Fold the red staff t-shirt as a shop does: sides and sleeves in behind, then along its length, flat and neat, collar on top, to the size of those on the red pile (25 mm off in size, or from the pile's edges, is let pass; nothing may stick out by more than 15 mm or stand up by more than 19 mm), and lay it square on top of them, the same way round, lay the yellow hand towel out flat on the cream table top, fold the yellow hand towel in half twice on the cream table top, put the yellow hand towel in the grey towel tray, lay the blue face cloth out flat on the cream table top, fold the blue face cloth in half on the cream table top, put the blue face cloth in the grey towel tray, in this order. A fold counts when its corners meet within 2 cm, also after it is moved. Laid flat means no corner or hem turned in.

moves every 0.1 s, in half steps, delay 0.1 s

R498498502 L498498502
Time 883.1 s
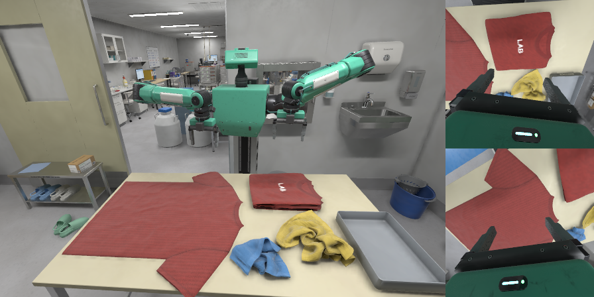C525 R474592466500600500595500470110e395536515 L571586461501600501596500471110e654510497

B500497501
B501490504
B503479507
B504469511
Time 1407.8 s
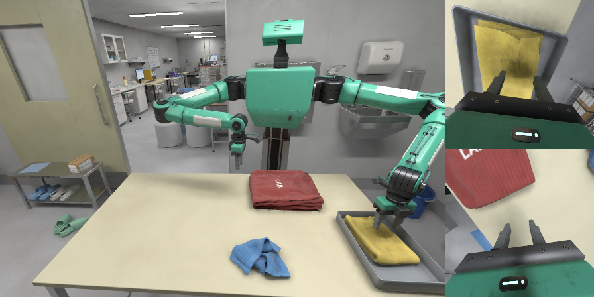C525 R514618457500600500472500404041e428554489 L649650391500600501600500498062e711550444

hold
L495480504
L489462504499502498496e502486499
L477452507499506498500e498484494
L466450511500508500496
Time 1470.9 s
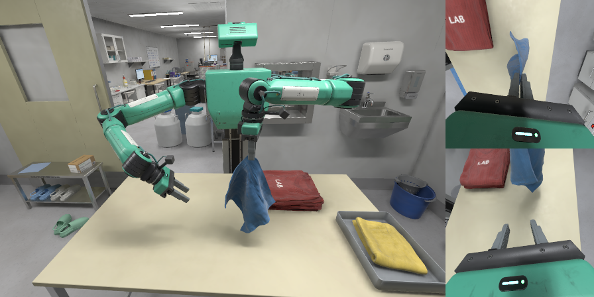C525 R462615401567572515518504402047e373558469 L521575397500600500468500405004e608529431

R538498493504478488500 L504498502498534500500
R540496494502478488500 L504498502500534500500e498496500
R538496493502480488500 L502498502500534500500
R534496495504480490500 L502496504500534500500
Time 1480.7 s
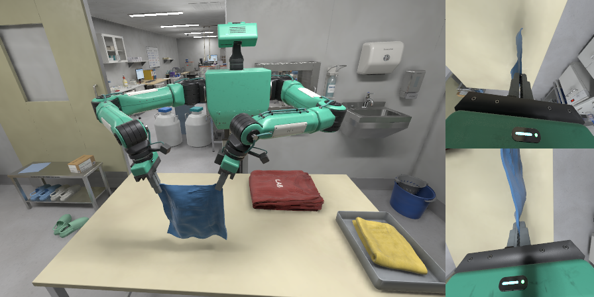C525 R440598388521598501497502400003e374542463 L493594382461592504485498401004e594549428

R490490490498506510500 L492508498502492504500
R492490494498504508500 L494506498502494504500
R496492498 L498502500502494502500
R500494500500502502500 L500500502
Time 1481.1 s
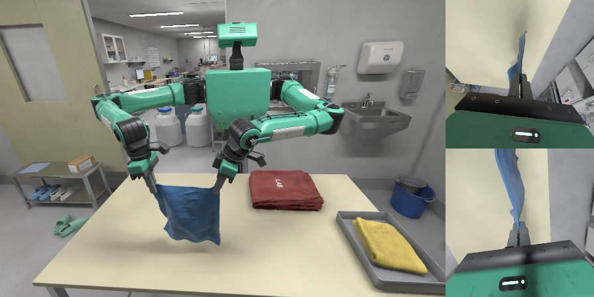C525 R438597385514599499493500400003e375541461 L490596381458591503491499400004e593551428

hold
hold
hold
hold
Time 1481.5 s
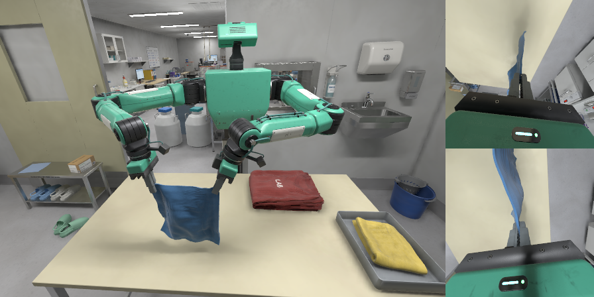C525 R438596385514599500493501400003e376540461 L490596381458591503492500400004e593552428

hold
R504496502
hold
hold
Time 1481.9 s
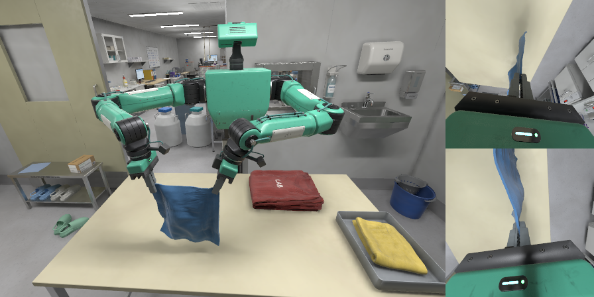C525 R438596385514599500493501400003e376540461 L490596381458591503492500400004e593552428

hold
hold
hold
hold
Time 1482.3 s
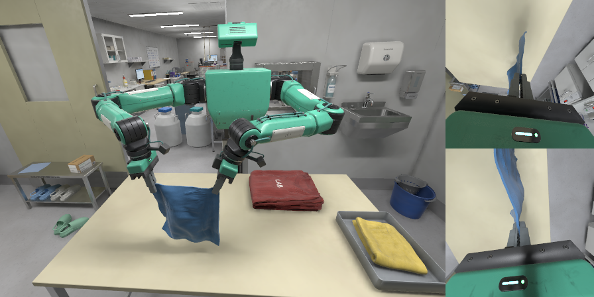C525 R438596385514599500493501400003e376540461 L490596381458591503492500400004e593552428

hold
hold
hold
hold
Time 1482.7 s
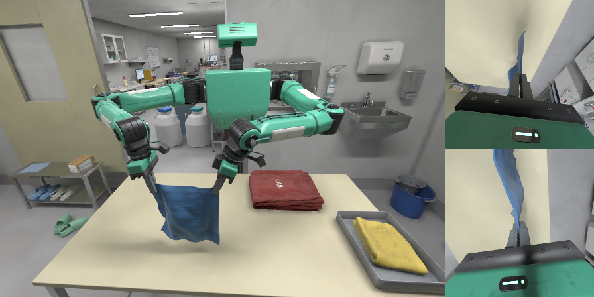C525 R438596385514599500493501400003e376540461 L490596381458591503492500400004e593552428

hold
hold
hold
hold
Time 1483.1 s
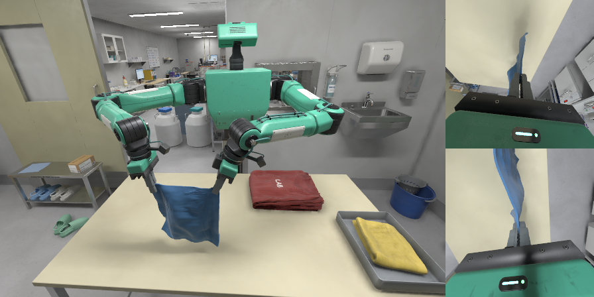C525 R438596385514599500493501400003e376540461 L490596381458591503492500400004e593552428

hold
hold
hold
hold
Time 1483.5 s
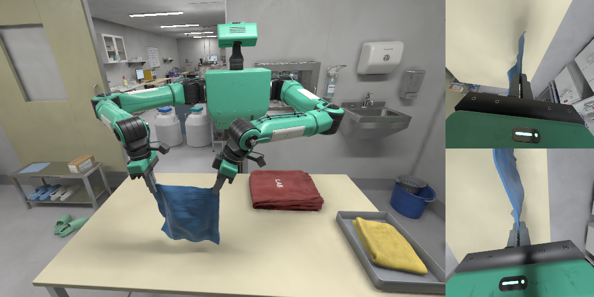C525 R438596385514599500493501400003e376540461 L490596381458591503492500400004e593552428

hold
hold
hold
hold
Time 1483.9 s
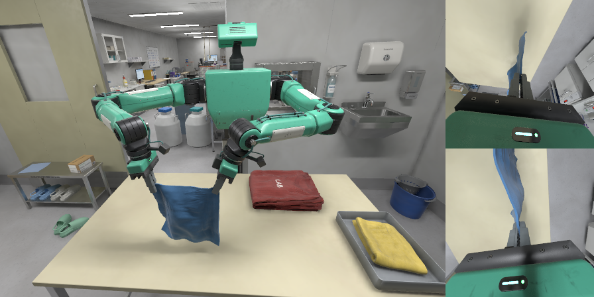C525 R438596385514599500493501400003e376540461 L490596381458591503492500400004e593552428

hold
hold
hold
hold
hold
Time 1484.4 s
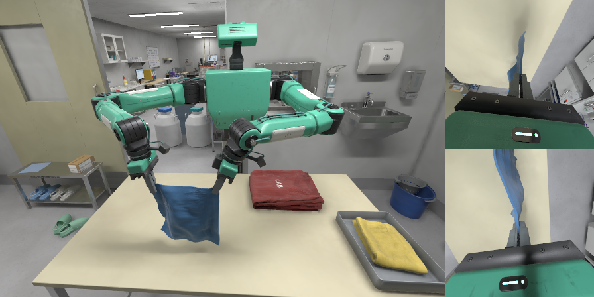C525 R438596385514599500493501400003e376540461 L490596381458591503492500400004e593552428

R502500502 L502500502
R502502502 L504502502
R502504504 L504506502
R502508504 L504510504
R500514504 L502514504
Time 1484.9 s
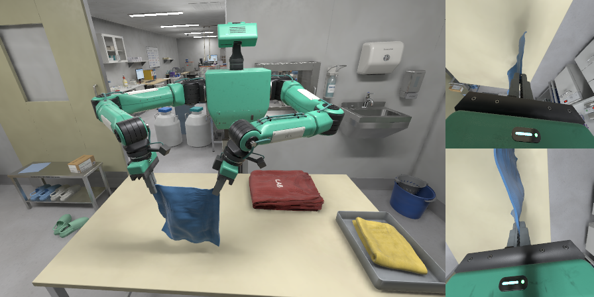C525 R438597385514599500493501400003e376541461 L490597381458591503492500400004e593552428

R500518504 L502518504
R502522504 L504522504
R502524506 L504526506
R502528510498500500500 L504530510
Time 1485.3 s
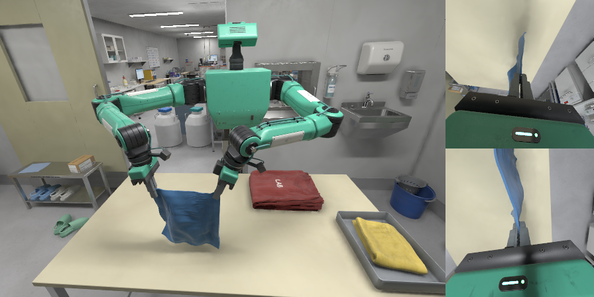C525 R438602386514599500493501400003e376542461 L491602382458591503492500400004e593555429

R501530514 L505532514498500500500e502514502
R499532522498500502500 L507530522496502498500e506510502
R501530530 L505528530494502498500e510514504
R501528534496500502500 L505530534494504498500e510514504
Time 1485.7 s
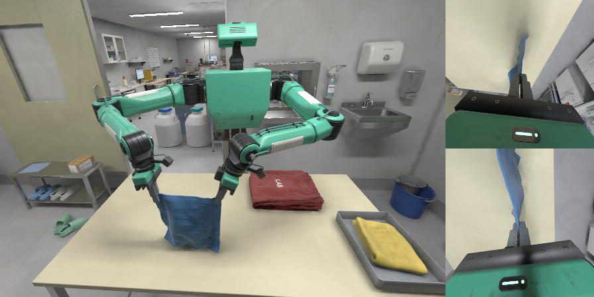C525 R437610389513599499493499400003e374545463 L491610385459591502491498400004e595558429

R503526534494498502500 L507528532492504498500
R503526534494498502500 L507526532490504496500
R503526534494500502500 L507526534490506496500
R503526536494500502500 L507526536488506496500
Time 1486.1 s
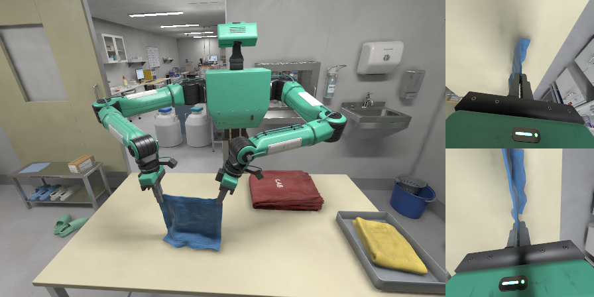C525 R437616396512599495494496400003e371547468 L492616392462592497488492401004e598560431

R501522536494500502500 L507526536488506496500
R503522536494498502500e491502516 L505524534490506498500
R503526536494498504500e494500512 L505526534490506496500
R505526532494498504500 L505526534488506496500
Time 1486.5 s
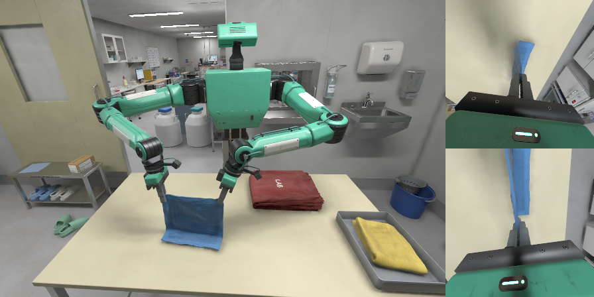C525 R438623405510599490496490401003e368548473 L493623400464593490483483403004e602562432

R505526532494498502500 L505528532488506496500
R505526532492500502500 L505528532488506496500
R505526532492500504500 L505528532488506494500
R505526534494498504500 L505526532486506493500
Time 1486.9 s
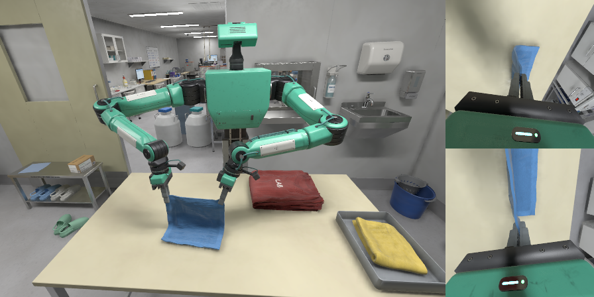C525 R438630411508599485497485401003e366549477 L494630407468593483477475406004e602565432

R503526532494498502500 L505528532488506496500
R503528530492498502500 L503528532488506496500e496508502
R505528532492498502500 L503528532488506496500
R505528532492498504500 L503528532488506496500
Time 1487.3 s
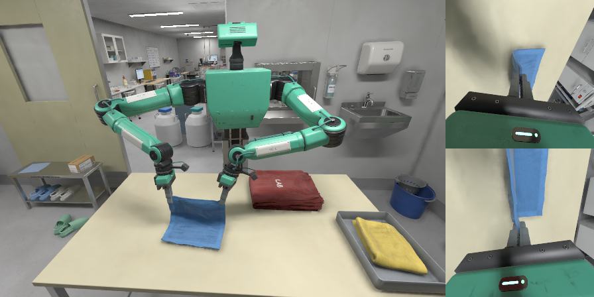C525 R439635417506598481498481402003e365551479 L494635413470592477473468409004e602566433

R505528532494498504500 L505530532488506496500
R505528532494500502500 L505528530488508496500
R505526532494500502500 L503528532488506496500
R503526532494498504500 L503528532488506496500
